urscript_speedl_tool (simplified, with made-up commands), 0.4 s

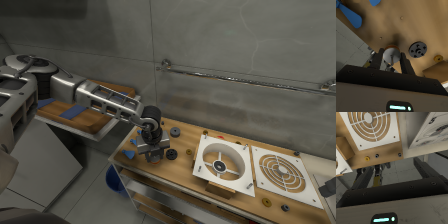R 446 352 100, 0 100 0, 94 0 -35, 110. L -52 464 282, 0 100 0, 96 0 27, 43. Base. Camera 1322, 0 63 77, 100 0 0

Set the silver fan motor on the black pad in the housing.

right: speedl(in_tool([0.000, 0.000, 0.000, 0.00, 0.00, 0.00]), a=5)
right: rq_move(0)
left: speedl(in_tool([-0.063, 0.188, -0.105, 0.00, 0.00, 0.00]), a=5)
left: rq_move(177)
set_base([0.000, 0.000, 0.000])
